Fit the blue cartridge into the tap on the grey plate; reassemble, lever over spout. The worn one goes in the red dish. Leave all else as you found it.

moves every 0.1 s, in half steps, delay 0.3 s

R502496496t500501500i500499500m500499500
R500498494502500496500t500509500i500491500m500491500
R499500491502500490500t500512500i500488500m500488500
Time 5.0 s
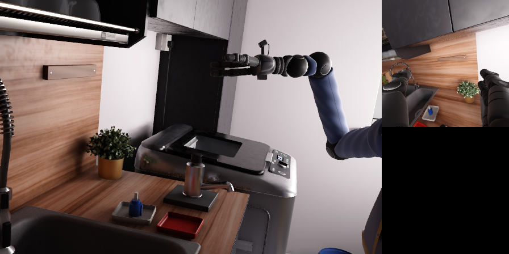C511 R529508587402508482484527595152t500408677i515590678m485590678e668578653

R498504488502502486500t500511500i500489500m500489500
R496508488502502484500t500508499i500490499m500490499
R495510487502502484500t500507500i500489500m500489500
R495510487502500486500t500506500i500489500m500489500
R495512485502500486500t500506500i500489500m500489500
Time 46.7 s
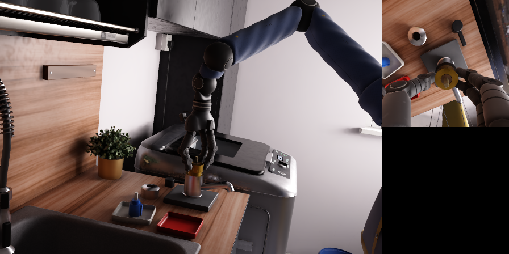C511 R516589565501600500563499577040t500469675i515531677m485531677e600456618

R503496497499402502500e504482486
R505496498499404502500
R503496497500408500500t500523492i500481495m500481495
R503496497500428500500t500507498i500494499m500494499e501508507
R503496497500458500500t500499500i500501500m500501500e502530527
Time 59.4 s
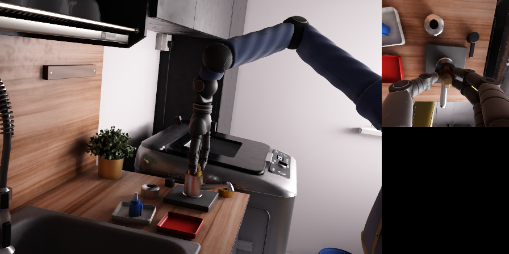C511 R516591565501600504527496596031t500473676i515527677m485526678e596472627

R501498498
R501496498i500496499m500496499
hold
R502496496t500504499m500496499
Ri500496499
R502496496t500505499m500495499
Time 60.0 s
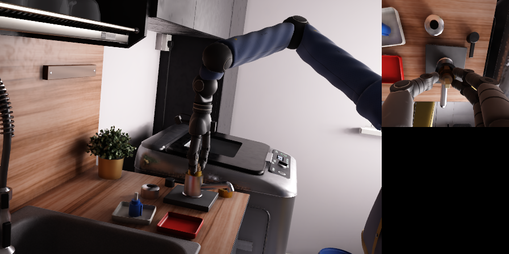C511 R516590565501600504527496596028t500474676i515525678m485525678e596472627

Rt500506499i500495499
Rt500507498i500494498m500494498
Ri500493498m500493498
R501494498t500508497i500492498m500492498
R501484498t500509497i500491498m500491498
R502472496
R502462496t500510496i500491497m500491497
R502456496t500512496i500490497m500490497
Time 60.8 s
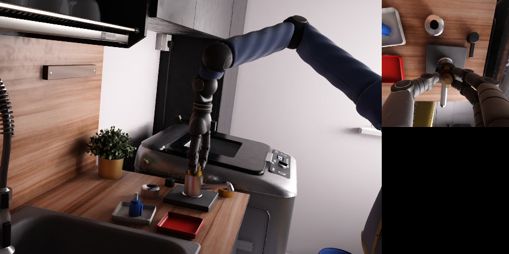C511 R516590565501600504527496596026t500476676i515524678m485524678e596472627

R501454487500510500500
R498456478500520500500t500513496i500489497m500489497e501478487
R495468459498528499500e490460468
R493482443498532499500t500515495i500488496m500488497e478460458
R492496432500534500500i500487496m500488496e463480463
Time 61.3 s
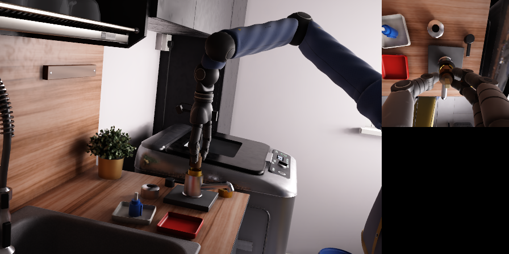C511 R516581564500600504530496595025t500476676i515524678m485523678e599468626

R490506426500536500500t500516494e454502470
R490516426498536499500t500517493i500486495m500487495e449512472
R490524424498534499500t500518493m500486495e446516469
R491526423500534500500i500485495
R491532423500534500500
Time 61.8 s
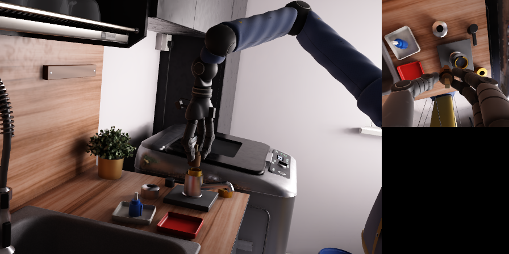C511 R513578550501600503556497583024t500476676i515523678m485523678e591461616

R489534422498534499500t500520492i500484494m500485495
R490540424498534499500
R491542427500534500500e443530465
R492546432500534500500e446530464
R492548436500534500500
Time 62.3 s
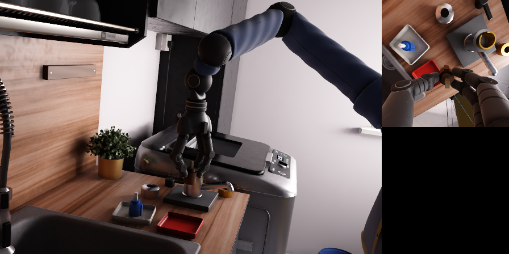C511 R510586530503600502579496561024t500476676i515523678m485523678e576465606

R493550443500534500500
R496544462497526501500
R500534480497518501500
R500516494
R502502496500502500500t500515495i500488496m500489497
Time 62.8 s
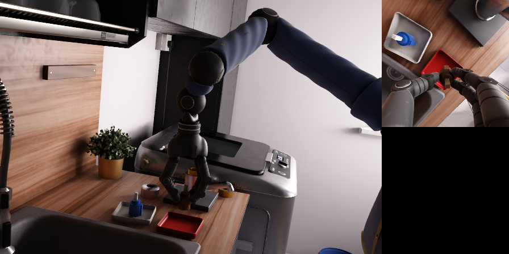C511 R508599513504600502594495533024t500476676i515523678m485523678e560473596

Rt500514495m500490497
hold
R501500498
R503512499
R503526499
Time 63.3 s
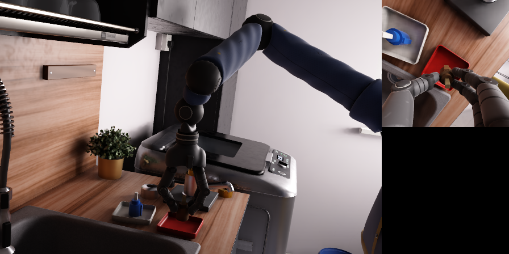C511 R507604510504600500597496525024t500476676i515523678m485523678e557478595

R501528498
R501520498t500511496i500491497m500492497e492514499
R502508496t500504499i500497499m500497499e496504498
Rt500499500i500501500m500501500
Rt500498500i500502500m500502500
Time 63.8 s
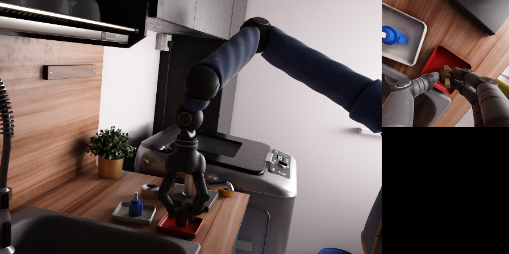C511 R507609510504600500597496525024t500476676i515523678m485523678e556481596

Rt500497500i500503500m500503500
Rt500496500i500504500m500504500
R501498498t500495500i500505500m500506500
Ri500503500m500504500
hold
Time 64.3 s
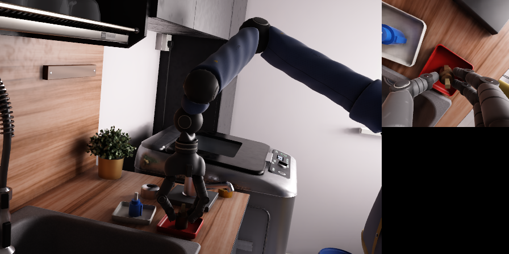C511 R507610510504600500597496525029t500474676i515526678m485525678e556481595

hold
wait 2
R501482498t500498500i500502500m500502500
R501464498502504501500
R498444499500518504500
R490434502500534506500
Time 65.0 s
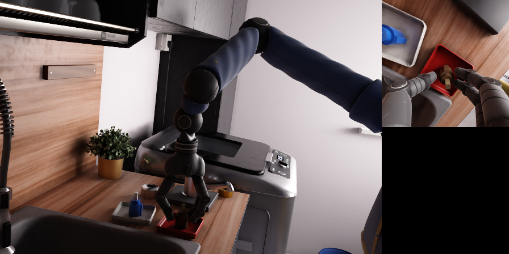C511 R507610510504600500597496525039t500469676i515530678m485530678e556481595

R478432510499552508500e526476515
R464436513500566511500
R457450515497572512500
R454462518495572511500
R452472521493572512500e511510520
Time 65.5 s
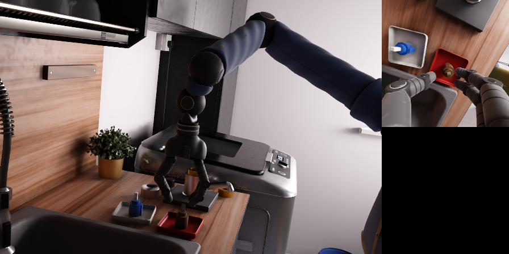C511 R504596512500600500600500501043t500467676i515532678m485532678e561474598

R451480519493572512500e508512518
R451486519490572513500e503522519
R451494519488572512500e502528520
R451502519486572512500e501534524
R454510518484572513500e499538523
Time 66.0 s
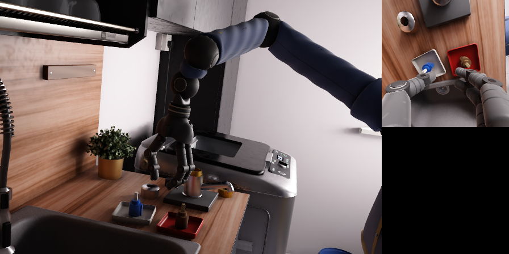C511 R491587517489599499579508439043t500467676i515532678m485532678e564475602

R459518515484570513500e498542525
R464526513482568512500e497546523
R476528510485552509500
R490526504491534507500
R498514499496518505500
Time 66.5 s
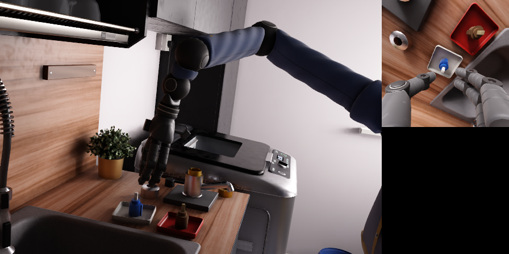C511 R478589523477597497523503403043t500467676i515532678m485532678e564483607

hold
R502496496
hold
R501498498
R501506498500500496500
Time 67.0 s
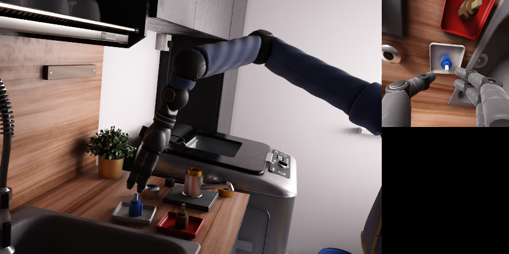C511 R475595524471596497494496400043t500467676i515532678m485532678e564489610

R499514497498502488500
R497518497500502480500
R495520496499502471500e462506460
R495522496500504468500e461492449
R498522495499504471500e464484446
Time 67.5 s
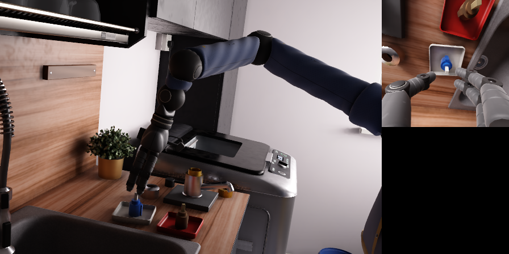C511 R474597524476597497493495400043t500467676i515532678m485532678e562490609

R499528497500502480500e474496463
R501532498500502489500t500503500i500497500m500497500
R503534499m500496499
R503528499m500497500
R501516498t500504499i500497499m500496499
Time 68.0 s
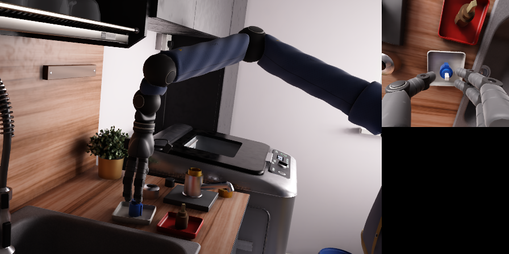C511 R474604524499600496490496401043t500467676i515532678m485532678e554488598

Rt500500501i500500501m500500501
Ri500500501m500501500
Rt500502500i500497500m500497500
Rt500512500i500488500m500488500
Rt500503499i500497499m500498499
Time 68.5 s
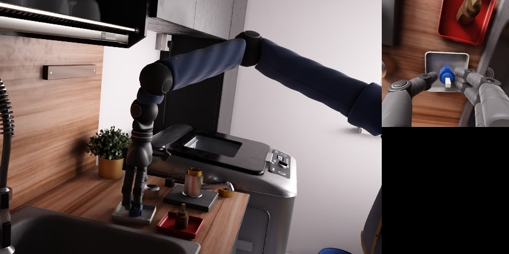C511 R474610524500600496489496401035t500470676i515529678m485528678e552492597

Rt500507498i500495498m500495498
Rt500511495i500492496m500493496
Rt500514495i500490497m500490497
Ri500490497
Rm500490498
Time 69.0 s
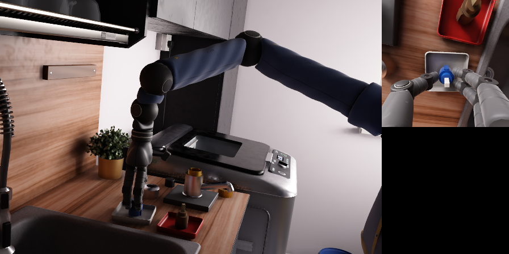C511 R474610524500600496489496401027t500475676i515524678m485524677e552492597

Ri500489497
hold
hold
R503482499
R503466499500496500500
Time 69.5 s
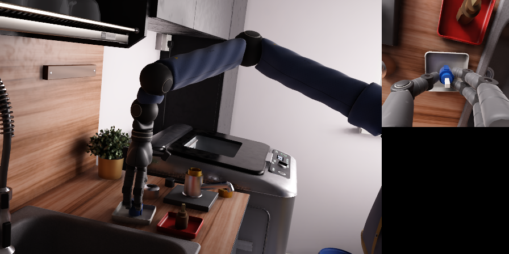C511 R474610524500600496489496401025t500476676i515523677m485523678e552492597

R507456503502476501500
R516456509502452501500e517462501
R526454522501430503500e528454510
R536454532501420503500e538452518
R544456540502414501500e545454523
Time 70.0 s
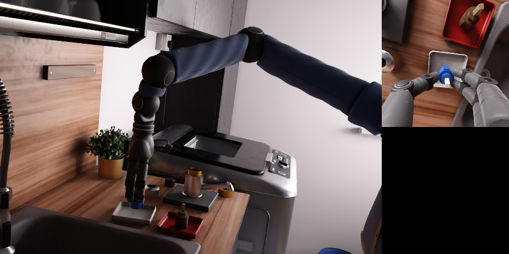C511 R475603525500600497502497400025t500476676i515523678m485523678e553488597

R548460542502414501500e546456524
R549462544502414501500e549458527
R551464545502414501500e551460528
R550468547503414499500e552464526
R552468548503414499500e554466527
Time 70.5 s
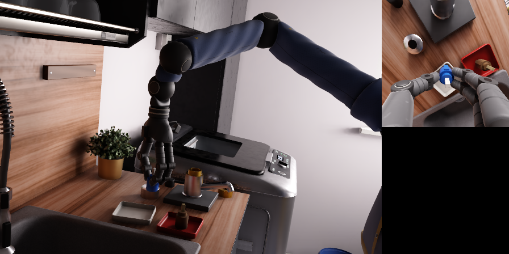C511 R485592535501600498569498428025t500476676i515523678m485523678e565475602

R552470546503414499500e554468527
R552474548501414498500e555470525
R551478545501414498500e553474524
R551480545501416498500e552476522
R549482544501414498500e550478521
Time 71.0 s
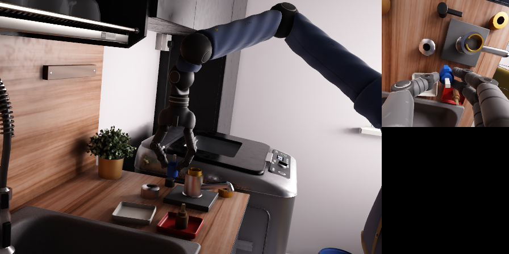C511 R499585548501600500600499499025t500476676i515523678m485523678e580464610

R546486541501414498500e546488524
R541490537501416498500e535516536
R536498532502418496500e527520533
R525506523502432496500
R514508508501452498500
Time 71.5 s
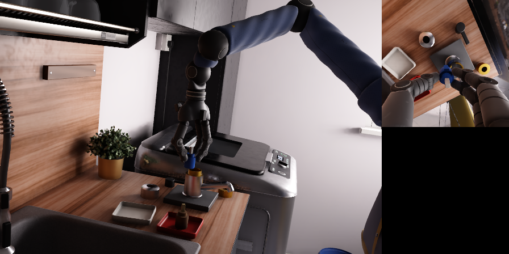C511 R511581560502600501571498570025t500476676i515523678m485523678e595457616

R504504500503476499500
hold
R502496496500500500500
hold
R503498499500500500500
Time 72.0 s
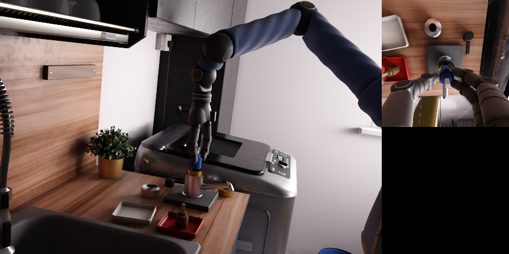C511 R516583565503600503533496594025t500476676i515523678m485523678e599460620

R501500498504498500500
R500502496507496499500
R500504494507498499500
R502506496
R503508499
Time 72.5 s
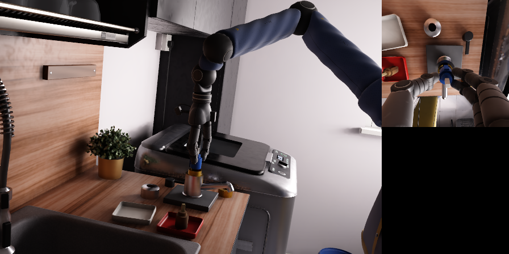C511 R516583565504600504532495594025t500476676i515523678m485523678e598459620

R503508499
R501508498
R502510496
R502510496
R502508496
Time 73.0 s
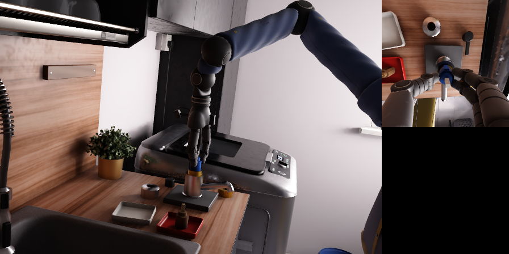C511 R516585565504600507532492594025t500476676i515523678m485523678e596459618

R501508498
R503508497
R503508497
R502508496
R501508498
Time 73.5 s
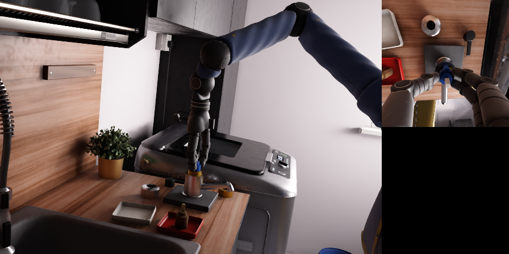C511 R516589565504600507532492594025t500476676i515523678m485523678e594461619

hold
hold
R501502498t500508498i500494499m500494498e500500500
R501498498t500502500i500498500m500498500
Rt500499500i500501500m500501500
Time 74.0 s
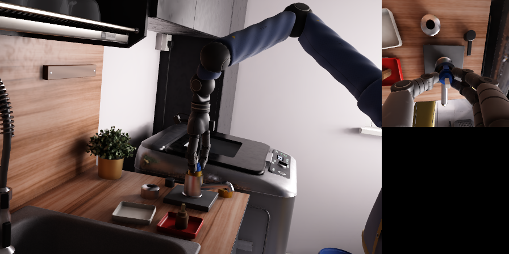C511 R516590565504600507532492594025t500476676i515523677m485523678e594462619

R501498498t500498500i500502500m500502500
Rt500497500i500503500m500504500
Rt500497500i500504500m500504500
R503496497i500503500
Rt500498500m500503500
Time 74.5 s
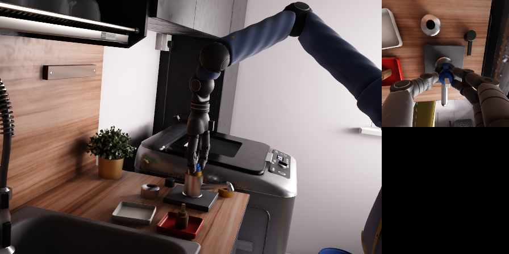C511 R515590565504600507532492594029t500473676i515525678m485525678e594461618

Rt500498500i500501500
Rt500498500i500501500
Ri500501500
Ri500501500
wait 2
R502474496t500491500i500509500m500509500
R503452497500498500500t500489500i500511500m500511500
R514448504502490505500
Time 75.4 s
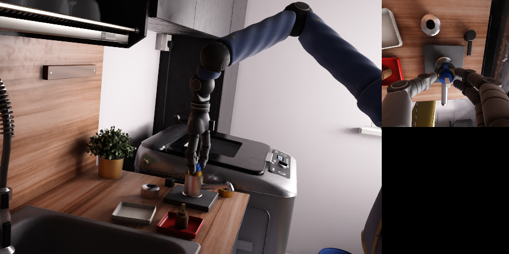C511 R516590565504600507532492594038t500469676i515529678m485530678e594461618

R528462512503484508500
R548486526504478510500
R563510537505474513500
R569530542505474513500e581530560
R570540540505474513500e579538559
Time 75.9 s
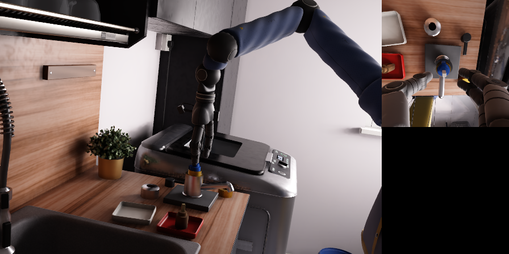C511 R518581566500600508526492596059t500458676i515540678m485540678e601457620

R567548537508474512500e575548559
R565554536508476512500e569564559
R560562532509478510500e562600574
R551566528509478510500e555628577
R535558519508484508500e537604557
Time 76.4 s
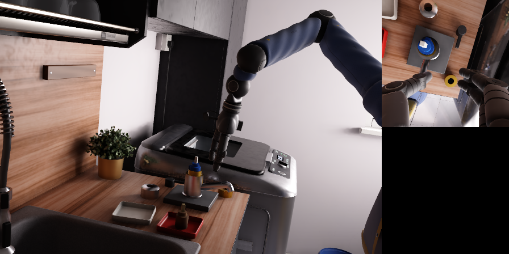C511 R535589578486598511503489599060t500458676i515540678m485540678e622465634

R518540508505490504500e519556527
R505518498e510522513
hold
hold
hold
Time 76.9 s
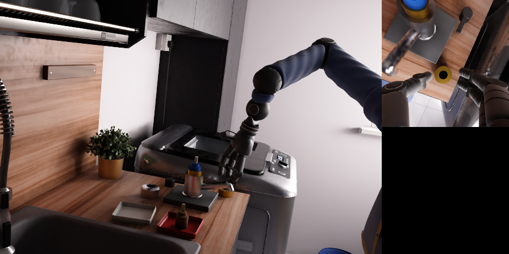C511 R546605585476596514487483598060t500458676i515540678m485540678e633487648

hold
hold
R499504497498500495500
R499510497493498486500
R498512499488498478500
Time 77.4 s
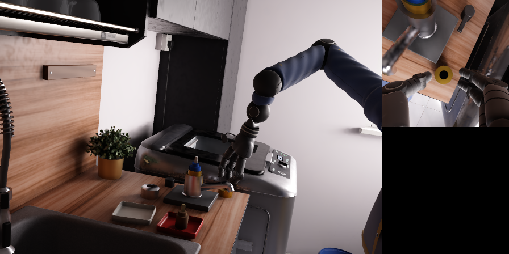C511 R546606584476596514487483598060t500458676i515540678m485540678e633488648

R498512499483500473500
R498516499485502474500
R498520499489502480500t500503500i500497500m500497500e477506497
R501526498t500505499m500496499e483510499
R501528498499500497500t500503500m500497500e493516506
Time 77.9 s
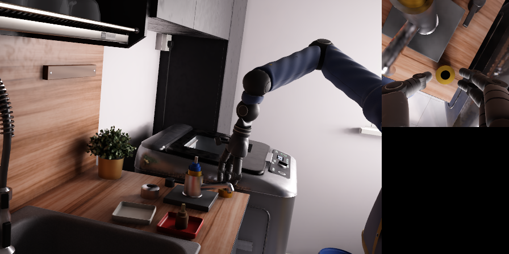C511 R546609584490599506485493599060t500458676i515540678m485540678e629489648

R501518498t500506499i500495499m500495499e498516506
Rt500499500i500499500m500500501e501506503
Rm500501500
Rt500503501i500497501m500497501
Rt500511501i500489501m500488500
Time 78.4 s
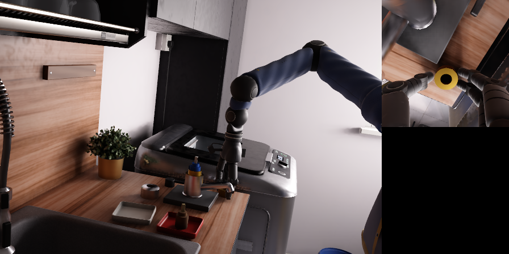C511 R546616585500600500485500599052t500462676i515537678m485537678e625491647

Ri500489500
Rt500503499i500498499m500497499
Rt500515494i500490496m500489496
Rt500528489i500480493m500479493
Rt500533486i500475491m500474491
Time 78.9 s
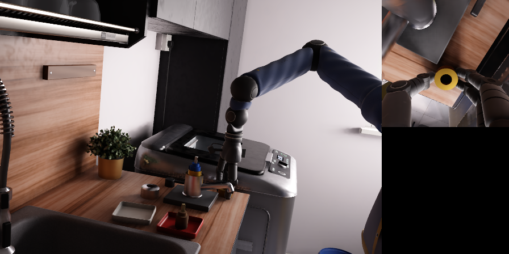C511 R546615585499600500485500599043t500466678i515531679m485532679e625490647

hold
Rt500533486i500473491m500472490
hold
hold
R502486496
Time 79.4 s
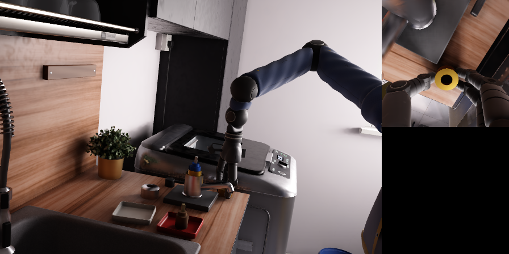C511 R546616585499600500485500599040t500469676i515531678m485532678e624490647

R502470496500498500500
R496442494500492500500
R488416488500486500500
R474402478500480500500e498452480
R462402471500476500500e486444472
R452408465501474498500e469442465
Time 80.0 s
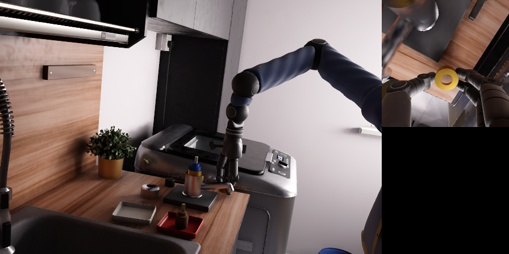C511 R546610584499600500483500598040t500469676i515531678m485532678e626488647

R447416461501472498500e460446462
R438424457500468500500e453450457
R437434454500466500500e449454455
R435446453500464500500e445462455
R439462455499464502500e446472458
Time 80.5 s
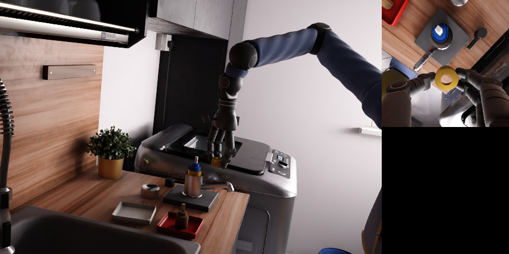C511 R535586577500600500461500592040t500469676i515531678m485532678e621473638

R452492465499470502500
R469516476501476503500
R486538488502486501500
R498548495500494500500
R502544496
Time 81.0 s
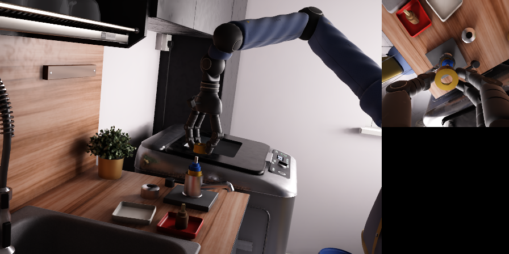C511 R518575566500600500435500576040t500469676i515531678m485532678e607463627

R503530497
R503514497
hold
hold
hold
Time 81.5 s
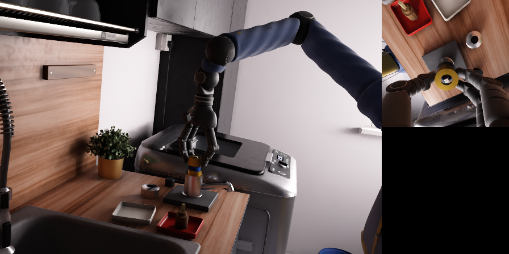C511 R516586565500600500430500571040t500469676i515531678m485532678e601468627

R501502498
R499506497
R501508498
R501508498
R502508496
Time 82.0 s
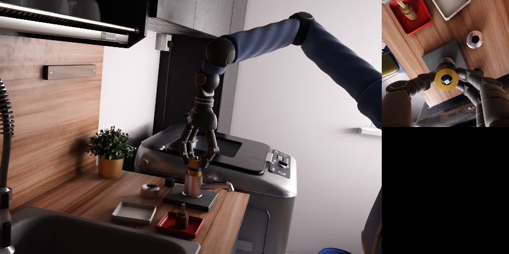C511 R516587565500600500430500571040t500469676i515531678m485532678e601468627

R502508496e499504502
hold
hold
R502500496500500500500
hold
